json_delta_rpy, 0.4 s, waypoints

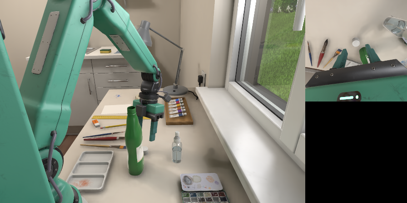R 359 95 72, -23 -6 -97, 9 -100 4, 56. Camera -31 -376 461, 62 68 -39, 73 -69 -4

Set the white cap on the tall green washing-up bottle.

{"arm": {"position": {"x": -8.4, "y": -1.6, "z": -35.4}, "grip": 0.48}}
